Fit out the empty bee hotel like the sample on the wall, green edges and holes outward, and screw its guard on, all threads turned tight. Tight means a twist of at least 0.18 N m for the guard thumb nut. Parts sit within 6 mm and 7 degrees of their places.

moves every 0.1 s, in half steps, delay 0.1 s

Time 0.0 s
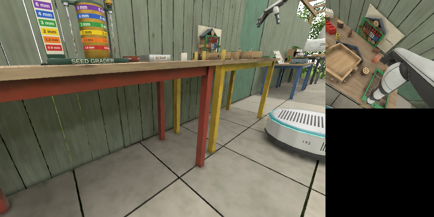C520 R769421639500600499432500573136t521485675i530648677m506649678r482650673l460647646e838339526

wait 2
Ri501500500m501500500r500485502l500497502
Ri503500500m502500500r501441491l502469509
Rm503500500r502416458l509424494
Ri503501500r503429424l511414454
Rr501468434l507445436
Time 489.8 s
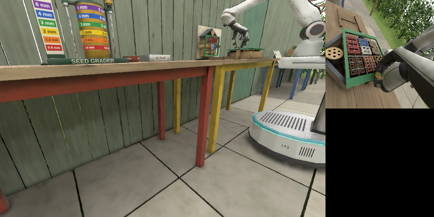C520 R684473598505600498600495496033t521539676i534593678m509593678r486557590l470554582e735384553

R502494497502396501500r500500503l500501502
R502496497502396501500
R503496495503394502500l500501501
R505496496502394504500
R505496496500400503500
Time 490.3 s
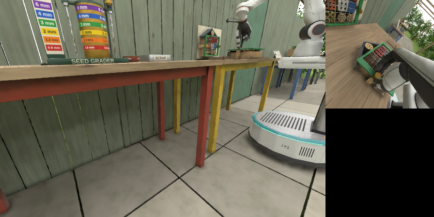C520 R684473598503600502559497581033t521539676i534593678m509594678r486557593l470555584e755372538

R505496496500402503500
R505496496502406504500
R507498497502406504500
R506498499502420504500
R504496501502444504500
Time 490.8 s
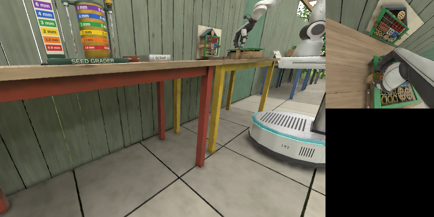C520 R684473597499600502473498596033t521539676i534593678m509594678r486557593l470555584e783368528

R503496500500458503500
R503498500500462503500
R503498500500462503500
R503498502500464503500
R503498502499468502500
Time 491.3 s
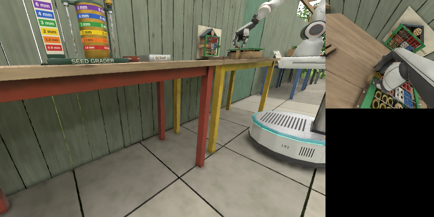C520 R684473597497600502437496577033t521539676i534593678m509594678r486557593l470555584e791369523

R503498502499472502500
R502498501499472502500
R502500501499472502500
R502500501500472500500
R502498501502470501500
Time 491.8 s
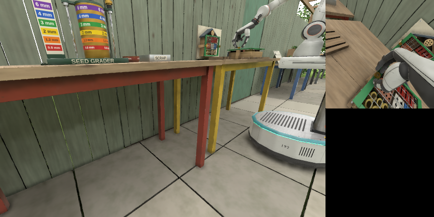C520 R685473597496600500418496557033t521539676i534593678m509594678r486557593l470555584e790369521

R502498501500470503500
R503500502499470502500
R502500501498466499500
R502498501500458500500
R502498501499454502500
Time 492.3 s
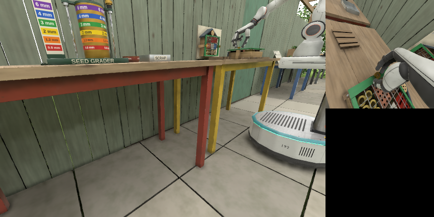C520 R684473597495600500405495530033t521539676i534593678m509594678r486557593l470555584e786368523

R500500503499452502500
R500500503500446500500
R502502501500432500500
R503502502500420500500
R502502504498410499500
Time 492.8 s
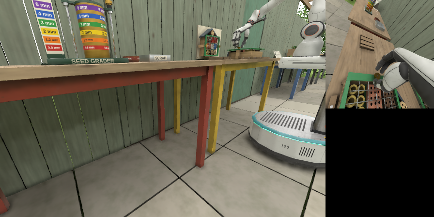C520 R684472598494600498403494476033t521539676i534593678m509594678r486557593l470555584e776368534

R502502504500400497500
R500506503500402497500
R502506501500410497500
R502504501498442496500
R502502501498478496500
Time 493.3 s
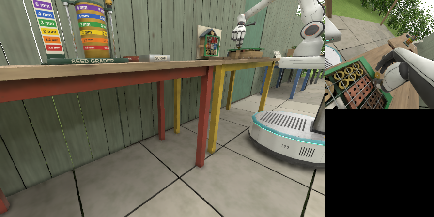C520 R684473598495600496449494414033t521539676i534593678m509594678r486557593l470555584e759374556

hold
hold
R503498500t500501500m500498500
Rt500505500i500496500m500495500
R503500500
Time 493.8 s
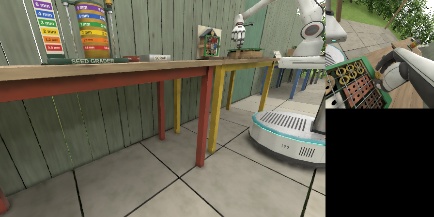C520 R684473598497600495458494409032t521540676i534593678m509593678r486557593l470555584e756376558

Rt500504500i500496500m500495500
Rt500504500i500496500m500495500
Ri500496500m500495500
Rt500499500i500496500m500500499
Ri500496500m500501499
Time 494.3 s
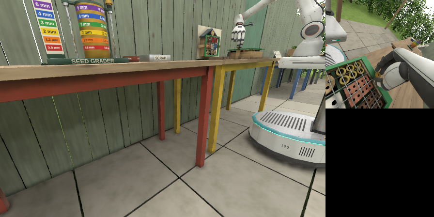C520 R684473598497600495458494410020t521545677i534586678m509587679r486557593l470555584e756376559

Ri500496500
Rt500505499i499499499m500497499
Rt501510498i499497499m500494499r500500496l501501497
Rt501509498i499498499m500495499l501501496
R503498500500502500500t501509498i499496499r500500496
R504498498500528500500t501510497i499495498m500494497r500500496l501501496
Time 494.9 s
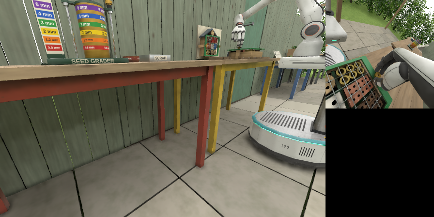C520 R684473598497600495458494410018t521546676i534585678m509587678r486557590l470556582e756376559

R502498497500560500500t501511497r500500496
R503498495502582501500t501513496i499494498m500493497r500501496l500501497
R503498495502592501500t501514496r500501496l500501497
R503498495502594501500t502516495i499493498m499492497r500501496l500501497
R503498495503590502500r499501496l500501497
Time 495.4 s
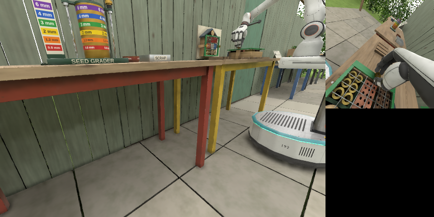C520 R684473598496600496416495445017t521546676i534584677m509586677r486558585l470558577e767370547

R502498497504580501500r499501497l500501497
R502498497504566501500t502515496i498493498r499502498
R502498497503554502500
R502498497503552502500m500491497r500502499l500500499
R501498498503546500500
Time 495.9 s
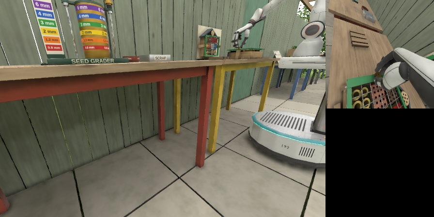C520 R684473598496600500401496511017t521547676i534585678m508586678r486560580l469559573e781368528

R501498498503538500500
R501500498503532500500
R501498498502532501500
R501500498502532501500
R501498498501530498500
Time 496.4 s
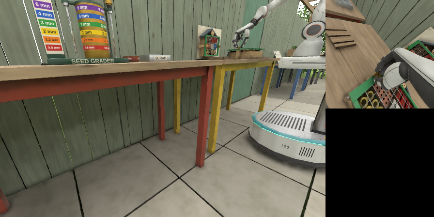C520 R684474598497600502411497546017t522547676i534585678m508586678r486561580l469559572e787368522

R501498498501528498500
R501500498501528498500
R501500498500530500500
R501500498500532500500
R501498498501534498500
